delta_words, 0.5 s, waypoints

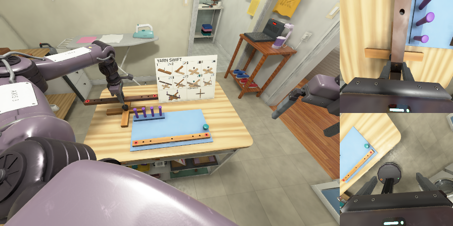R 356 267 185, 0 100 0, 88 0 -47, 110. L -291 513 528, 0 100 -1, 11 -1 -99, 29. Base. Head 28 51. Camera 642, 0 78 63, 100 0 0

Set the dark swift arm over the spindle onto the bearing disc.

R right 0 tipaway 0 L left 8 down 20 away 7 tipaway 0 close 28 B500500500
